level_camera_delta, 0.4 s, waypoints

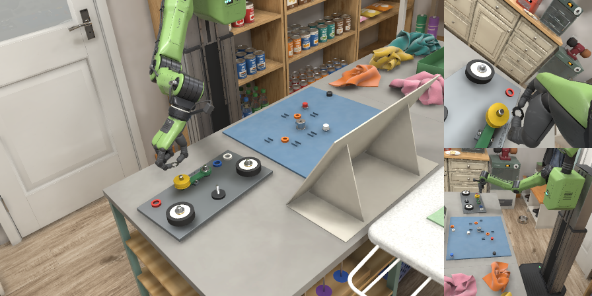R -215 673 978, 0 100 0, -74 1 -67, 10, tips 18 29 107, 18 63 108, 6 45 64, -10 42 57. Base. Camera 760, -6 54 84, 99 12 0

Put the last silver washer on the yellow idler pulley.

R508504489500489501490t500503498i501495498m500500500r500499500
